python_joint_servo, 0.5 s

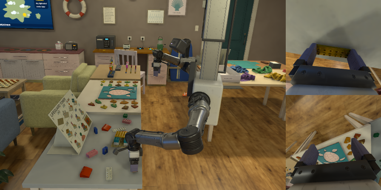R joints 107 74 -82 110 -76 111 -141, 420 -420 292, 0 0 -100, 0 100 0, 94. L joints 50 91 -69 116 82 -73 -133, 359 499 19, 0 0 -100, 35 -94 0, 89. Torso joints 278. Base. Camera 65 1511 832, 22 -91 -36, -97 -25 2
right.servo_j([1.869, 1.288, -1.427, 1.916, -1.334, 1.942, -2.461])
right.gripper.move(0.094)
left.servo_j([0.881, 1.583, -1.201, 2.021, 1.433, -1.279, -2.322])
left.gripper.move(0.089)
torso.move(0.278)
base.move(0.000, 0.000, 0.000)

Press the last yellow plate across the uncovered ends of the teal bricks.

left.servo_j([0.989, 1.444, -1.132, 2.048, 1.440, -1.480, -1.748])
left.gripper.move(0.079)
